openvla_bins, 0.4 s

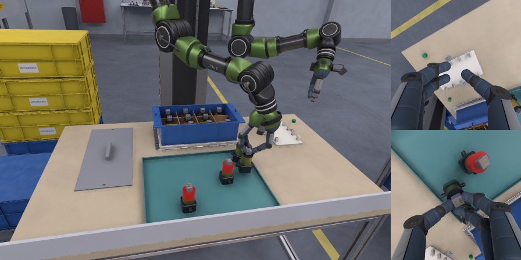R 179 61 791, -25 80 55, -92 -36 12, 3, tips 0 -11 144, 12 17 147, -12 2 144. L 475 -136 989, -5 85 52, -35 47 -81, 17, tips 0 18 146, 12 -17 147, -12 -16 146. Base. Camera 561, 5 -85 -52

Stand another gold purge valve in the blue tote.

69 75 142 127 125 123 0 128 130 127 128 125 126 128 127 128 128 128 128 128 128 128 34 128 128 128 128 128 128 128 128 128 128 128 128
